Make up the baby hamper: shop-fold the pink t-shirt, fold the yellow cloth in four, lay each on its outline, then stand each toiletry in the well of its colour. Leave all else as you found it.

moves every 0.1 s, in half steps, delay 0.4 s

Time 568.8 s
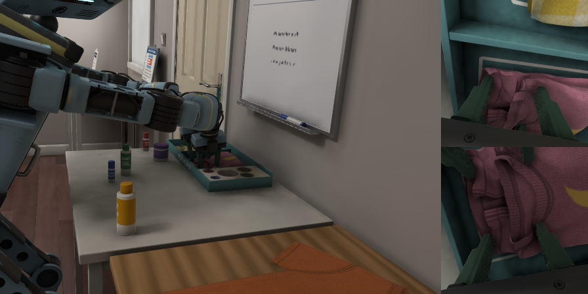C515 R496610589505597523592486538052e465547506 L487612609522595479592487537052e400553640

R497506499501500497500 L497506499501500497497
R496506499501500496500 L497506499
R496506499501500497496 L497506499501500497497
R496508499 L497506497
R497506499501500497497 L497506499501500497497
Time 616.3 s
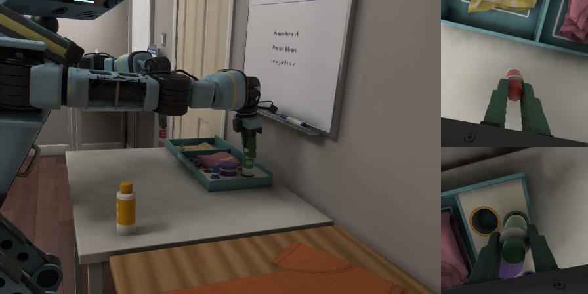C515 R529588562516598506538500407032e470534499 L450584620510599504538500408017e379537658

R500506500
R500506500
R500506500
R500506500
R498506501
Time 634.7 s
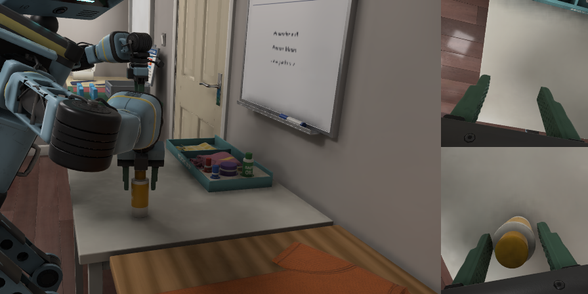C515 R454596495494596529598500521056e450539403 L425565629500600500538500407060e359529664

R500500500500500500496
R500500500500500500496
R500500500500500500496
hold
R500500500500500500496
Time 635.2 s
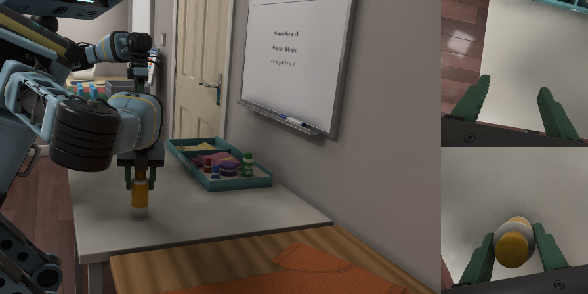C515 R454596495494596529598500521044e450539403 L425565629500600500538500407060e359529664

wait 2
R501494502
R501490502
R501482502
R503474501
R503468501e504482501
R503466503 Le498494501
R503466503
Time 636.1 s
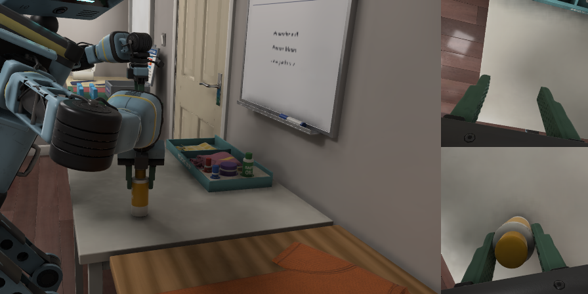C515 R454596495494596529598500521043e450539403 L425565629500600500538500407060e359529664

R504468505
R506472511500504500500
R510472518500506500500
R516470526500508500500
R521468537500508500500
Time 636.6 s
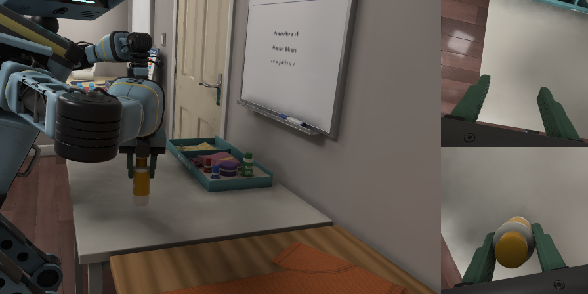C515 R455587496494596529598500521043e451535404 L425565629500600500538500407060e359529664

R525470546500508500500
R529470553500508500500
R530470557500510500500
R534472560500510500500
R534476560502508499500
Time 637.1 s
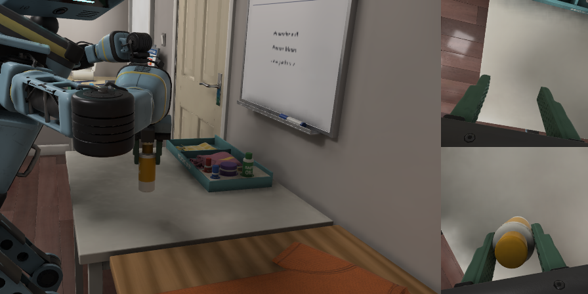C515 R458580502495596529599500516043e457534409 L425565629500600500538500407060e359529664

R534478560502508499500
R535482558500508500500
R534488556500508500500
R533494552500510500500e520492550
R534496550502510499500e516492545
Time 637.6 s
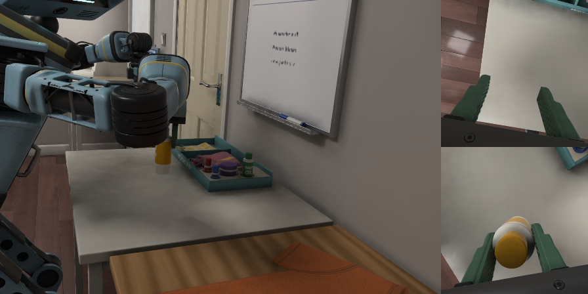C515 R467572517498596529600500507043e468533425 L425565629500600500538500407060e359529664

R534496550502510499500
R533498552500510500500
R534498554500510500500
R535498553499510498500
R535498551499510498500
